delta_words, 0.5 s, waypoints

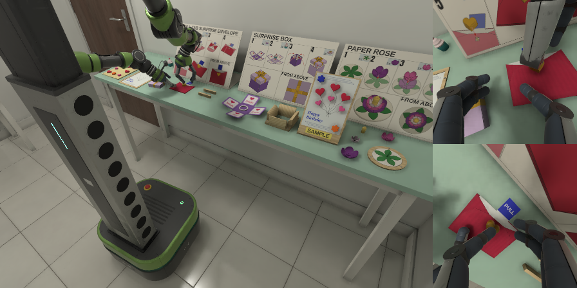R -205 610 1272, 5 100 1, 97 -5 24, 29, tips 0 -24 145, 12 23 146, -12 23 147. L -301 614 1274, 37 68 64, 63 33 -71, 50, tips 0 34 146, 12 -33 147, -12 -33 146. Base. Camera 1446, -4 65 76, 100 7 0

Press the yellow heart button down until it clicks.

R down 14 near 1 tipaway 0 open 1t500499501i500500500m500500500 L down 1 tipaway 0 open 2t500502501i500500500m500500500 B500501500
